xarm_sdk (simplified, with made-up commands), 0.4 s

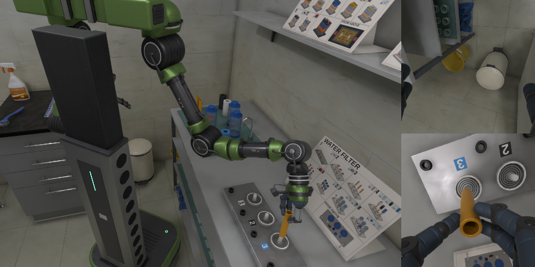R -70 -784 190, 0 0 -100, 88 48 0, 13, tips 0 -15 144, 12 15 146, -12 15 146. L 300 254 157, 41 -17 -90, -51 78 -37, 126, tips 0 75 145, 12 -74 147, -12 -74 147. Base. Camera -696 -703 883, 77 32 -56, 40 -91 4
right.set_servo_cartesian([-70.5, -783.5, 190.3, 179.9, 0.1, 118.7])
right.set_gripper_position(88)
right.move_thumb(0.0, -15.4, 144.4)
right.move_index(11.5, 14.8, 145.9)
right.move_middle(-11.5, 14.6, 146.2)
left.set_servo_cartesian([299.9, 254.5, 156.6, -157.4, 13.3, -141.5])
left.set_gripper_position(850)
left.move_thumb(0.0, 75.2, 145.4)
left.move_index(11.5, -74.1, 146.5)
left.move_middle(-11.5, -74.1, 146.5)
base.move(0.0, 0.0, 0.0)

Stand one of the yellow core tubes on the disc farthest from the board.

right.set_servo_cartesian([-71.7, -785.1, 182.8, 177.3, -0.3, 118.7])
right.set_gripper_position(0)
right.move_thumb(0.0, -4.5, 140.0)
right.move_index(11.5, 5.1, 142.2)
right.move_middle(-11.5, 5.4, 143.3)
left.set_servo_cartesian([299.7, 254.3, 156.7, -157.4, 13.3, -141.5])
